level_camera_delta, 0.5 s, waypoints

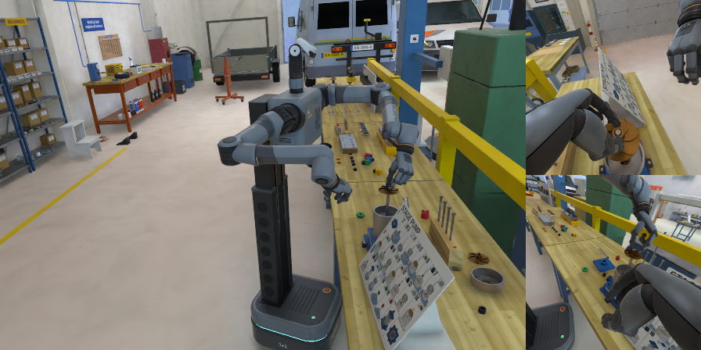R 216 650 1295, -17 91 38, 91 0 41, 24, tips 17 26 124, 25 67 125, 6 67 125, -13 40 66. L 456 648 1386, -45 89 2, -12 -8 99, 7, tips 17 -29 123, 25 -61 125, 6 -45 63, -14 -43 56. Base. Camera 933, -3 38 92, 100 7 0

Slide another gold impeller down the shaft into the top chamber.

R500500500500500500501t500500500i500501500m500501500r500500500 L500584502500500500493t502492498i499508497m500500500r500500500 B500500500
